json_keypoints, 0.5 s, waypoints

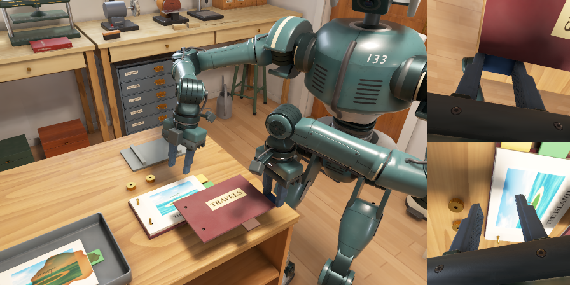R 475 -264 75, 22 -2 -98, -10 99 -4, 41. L 405 -10 70, 0 1 -100, -27 -96 -1, 35. Base. Camera 955 269 617, -63 -54 -55, -66 75 1
{"right": {"points": [448.9, -261.2, 192.0, 478.4, -294.1, 76.3, 472.3, -233.6, 73.6]}, "left": {"points": [405.3, -10.5, 190.4, 397.8, -36.3, 70.2, 412.8, 16.5, 70.5]}, "base": [0.0, 0.0, 0.000]}

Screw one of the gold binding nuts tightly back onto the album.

{"right": {"points": [516.5, -341.6, 171.1, 531.1, -368.9, 51.3, 501.1, -315.8, 51.0]}, "left": {"points": [435.1, -112.8, 185.9, 430.1, -131.8, 65.8, 441.2, -93.7, 65.9]}, "base": [-0.1, 0.2, 0.000]}
